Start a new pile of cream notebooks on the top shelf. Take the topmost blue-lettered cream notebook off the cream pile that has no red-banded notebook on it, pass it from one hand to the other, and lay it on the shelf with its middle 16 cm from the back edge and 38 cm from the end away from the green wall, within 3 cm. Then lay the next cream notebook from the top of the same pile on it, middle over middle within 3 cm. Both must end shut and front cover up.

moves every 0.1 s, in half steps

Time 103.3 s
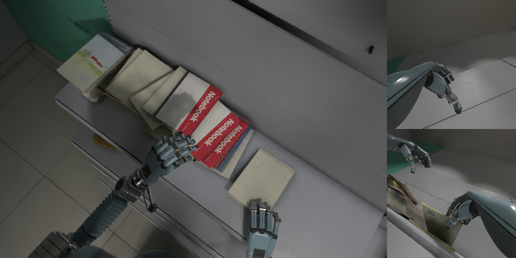C567 R548780301513548587507412547011t516572626i525600627m506599627r489595622l472598606e523790172 L496742336588517544485599492080t516459627i525362627m506363627r489362623l473359606e398802272

R499498502494500501500t500464501i501535499m500536500r500532500l500532502
R498496506492500501500t500453499i499541499m500537500r500538500l498540500
R497494510486500501500t501458495i499529499m500526501r500532500l501533497
R496492515482500503500t501479497m500518499r500521499l502518498
R496498515478500505500t501486496i500506500m500511499r500511499l502506498
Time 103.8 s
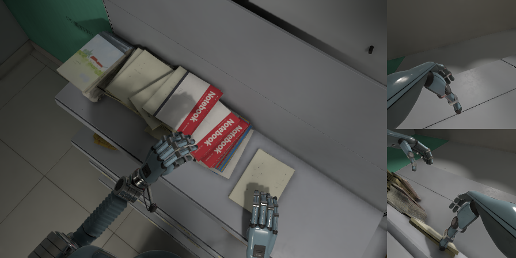C567 R548779303512558581508418557104t516525627i525647627m507644628r489647623l471653606e526788172 L495742336588517544485599492080t516459627i525362627m506363627r489362623l473359606e398802272

R496502515478500505500t501488495m500506499
R494500516479500503500t500488495r500502500
R494496516482500503500t500490495
R497496510489500501500t500493497
R497496503496500499500t500506502
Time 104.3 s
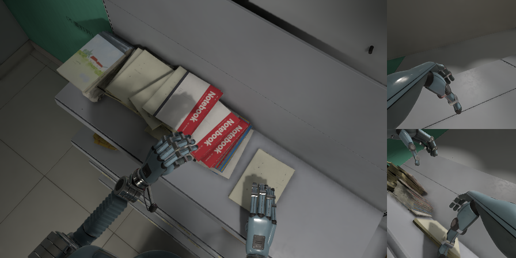C567 R547779306510572569510430571108t517511621i525650627m507650627r489651623l472653605e532786175 L496742336588517544485599492080t516459627i525362627m506363627r489362623l473359606e398802272

Rt499513504
Rt499513504
Rt500509503
hold
R500498500t500501499
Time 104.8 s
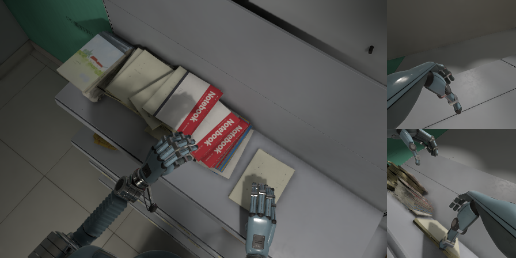C567 R546779306510572569510430571107t516526627i525650627m507650627r489651623l472653605e532786175 L496742336588517544485599492080t516459627i525362627m506363627r489362623l473359606e398802272

R498490493506500499500t500501500
R497478485511500499500t500501500
R494464469517500498500
R493452455521500497500
R492444441524500496500
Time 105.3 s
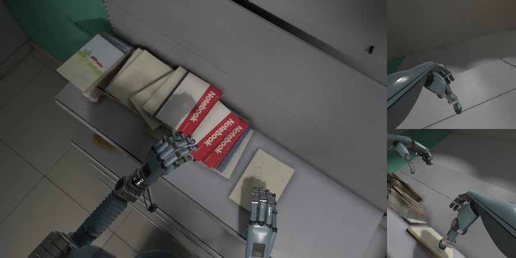C567 R546771300511563577509422562106t516527627i525650627m507650627r489651623l472653605e528785169 L496742336588517544485599492080t516459627i525362627m506363627r489362623l473359606e398802272

R490442434524500496500
R490452443518500497500
R492466460514500499500
R497482482508500499500
R499494494
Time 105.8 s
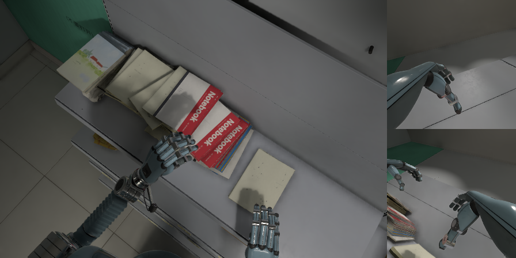C567 R544759288513550586507413550106t516527626i525650627m507650627r489651623l472653605e522782159 L496742336588517544485599492080t516459627i525362627m506363627r489362623l473359606e398802272

hold
R500500500
hold
hold
hold
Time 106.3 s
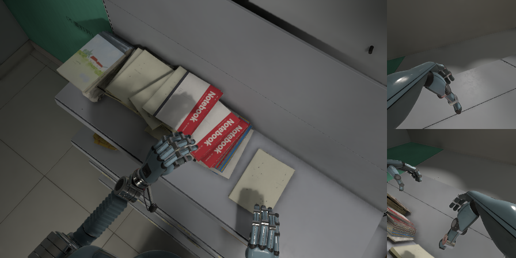C567 R544759288513550586507413549106t516527626i525650627m507650627r489651623l472653605e522782159 L496742336588517544485599492080t516459627i525362627m506363627r489362623l473359606e398802272

hold
hold
hold
hold
hold
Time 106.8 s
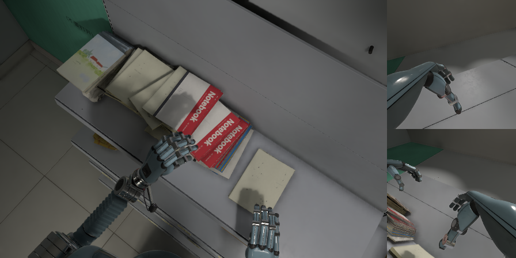C567 R544759288513550586507413549106t516527626i525650627m507650627r489651623l472653605e522782159 L496742336588517544485599492080t516459627i525362627m506363627r489362623l473359606e398802272

done
